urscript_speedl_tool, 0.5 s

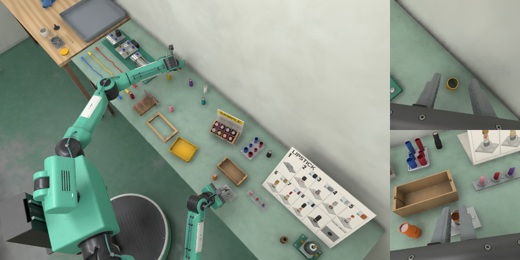R 61 1398 365, 65 61 44, 56 1 -83, 13. L -198 1424 1195, 13 75 64, 98 -1 -19, 46. Base. Camera 1490, -6 89 45, 100 7 0

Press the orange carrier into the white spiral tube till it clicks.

speedl(in_tool([0.005, 0.001, 0.029, 0.00, 0.00, 0.00]), a=5) # right
rq_move(255) # right
speedl(in_tool([0.000, 0.000, 0.000, 0.00, 0.00, 0.00]), a=5) # left
rq_move(149) # left
set_base([0.000, 0.000, 0.000])
